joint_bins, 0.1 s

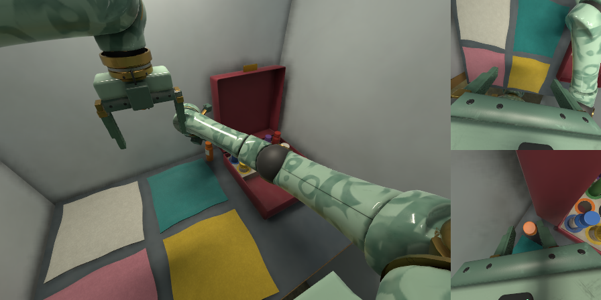R joints 70 9 -51 54 47 -106 108, 697 -210 120, 43 -39 -81, -68 -73 -1, 45. L joints 124 4 -97 75 154 -113 107, 474 -27 354, 0 0 -100, 0 -100 0, 110. Torso joints 319. Camera 149 -36 565, 68 -32 -66, -43 -90 0

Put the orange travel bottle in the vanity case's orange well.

128 128 128 127 128 129 128 104 128 128 128 128 128 128 128 255 128
